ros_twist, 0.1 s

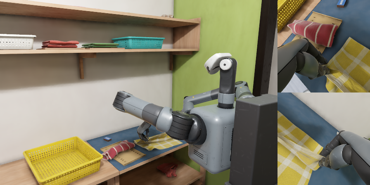R 622 -157 91, 10 0 -99, 99 9 10, 0, tips 15 42 124, 24 52 125, 6 51 126, -13 48 121. L 592 102 87, 10 -39 -92, -25 -90 36, 0, tips 17 -39 125, 24 -51 125, 6 -50 126, -13 -47 121. Base. Camera -530 694 663, 88 -43 -20, -44 -90 -2

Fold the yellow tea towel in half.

right_twist: {linear: {x: -0.005, y: -0.001, z: -0.007}, angular: {x: 0.00, y: 0.00, z: 0.00}}
right_gripper: {position: 0.000}
right_thumb: {thumb_x: 0.000, thumb_y: 0.000, thumb_z: 0.000}
right_index: {index_x: 0.000, index_y: 0.000, index_z: 0.000}
right_middle: {middle_x: 0.000, middle_y: 0.000, middle_z: 0.000}
right_ring: {ring_x: 0.000, ring_y: 0.000, ring_z: 0.000}
left_twist: {linear: {x: -0.005, y: -0.002, z: -0.005}, angular: {x: 0.00, y: 0.04, z: 0.02}}
left_gripper: {position: 0.000}
left_thumb: {thumb_x: 0.000, thumb_y: 0.000, thumb_z: 0.000}
left_index: {index_x: 0.000, index_y: 0.000, index_z: 0.000}
left_middle: {middle_x: 0.000, middle_y: 0.000, middle_z: 0.000}
left_ring: {ring_x: 0.000, ring_y: 0.000, ring_z: 0.000}
cmd_vel: {linear: {x: 0.000, y: 0.000}, angular: {z: 0.00}}
